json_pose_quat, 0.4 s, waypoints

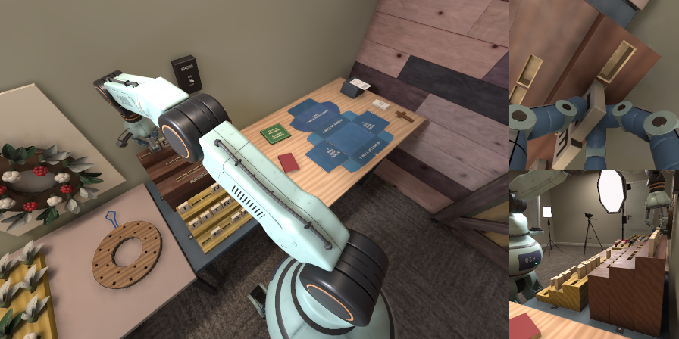R 683 138 239, 11 -3 -99, 99 6 11, 5, tips 0 -15 145, 4 7 142, -7 6 143. Base. Camera 28 164 790, 46 -37 -80, -63 -78 0
{"arm": {"position": [0.683, 0.138, 0.239], "rotation": [0.051, 0.684, 0.727, 0.029], "gripper": 0.005, "thumb": [0.000, -0.015, 0.145], "index": [0.004, 0.007, 0.142], "middle": [-0.007, 0.006, 0.143]}, "base": [0.000, 0.000, 0.000]}

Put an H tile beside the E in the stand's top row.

{"arm": {"position": [0.684, 0.138, 0.238], "rotation": [0.052, 0.684, 0.727, 0.030], "gripper": 0.022, "thumb": [0.000, -0.024, 0.146], "index": [0.015, 0.011, 0.144], "middle": [-0.016, 0.011, 0.144]}}
